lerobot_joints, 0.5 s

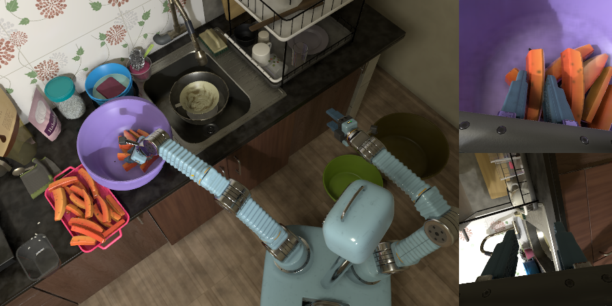R joints -107 5 -66 108 -34 15 -64, 484 70 111, 75 56 -36, -29 -20 -93, 50. L joints 51 9 -10 57 -25 57 -154, 262 815 47, 6 67 -74, 100 -10 0, 25. Torso joints 242. Camera -379 251 1370, 47 12 -88, 15 -99 -6
{"right_j1.pos": -107.1, "right_j2.pos": 5.0, "right_j3.pos": -65.9, "right_j4.pos": 108.1, "right_j5.pos": -34.3, "right_j6.pos": 15.3, "right_j7.pos": -64.1, "right_grip.pos": 53, "left_j1.pos": 51.5, "left_j2.pos": 8.7, "left_j3.pos": -9.5, "left_j4.pos": 57.4, "left_j5.pos": -25.5, "left_j6.pos": 57.5, "left_j7.pos": -154.3, "left_grip.pos": 27, "t1.pos": 241.6}

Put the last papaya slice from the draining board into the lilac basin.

{"right_j1.pos": -107.1, "right_j2.pos": 5.0, "right_j3.pos": -65.8, "right_j4.pos": 108.1, "right_j5.pos": -34.2, "right_j6.pos": 15.3, "right_j7.pos": -64.2, "right_grip.pos": 53, "left_j1.pos": 51.3, "left_j2.pos": 8.5, "left_j3.pos": -9.5, "left_j4.pos": 58.0, "left_j5.pos": -25.8, "left_j6.pos": 57.2, "left_j7.pos": -153.9, "left_grip.pos": 25, "t1.pos": 241.6}
